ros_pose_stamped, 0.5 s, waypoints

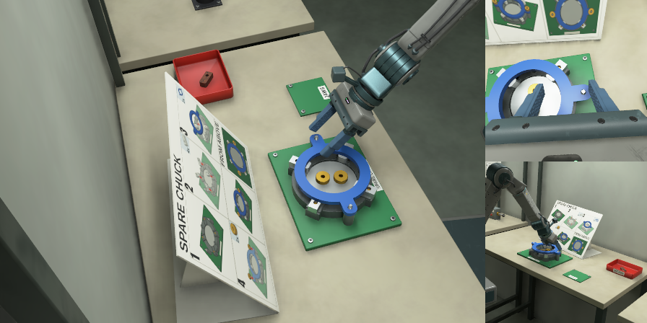R 605 -8 92, 65 12 -75, 14 -99 -4, 70. Base. Camera 781 741 938, 0 -64 -77, -100 8 -6
pose: {position: {x: 0.6054, y: -0.0080, z: 0.0917}, orientation: {x: -0.935, y: -0.059, z: -0.348, w: 0.041}}
gripper: {position: 0.0696}
base: {forward: 0.0000, left: 0.0000, turn_left: 0.000}

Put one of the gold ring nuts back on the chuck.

pose: {position: {x: 0.6081, y: 0.0373, z: 0.0987}, orientation: {x: -0.984, y: 0.026, z: -0.175, w: 0.037}}
gripper: {position: 0.0480}
base: {forward: 0.0002, left: 0.0000, turn_left: 0.000}
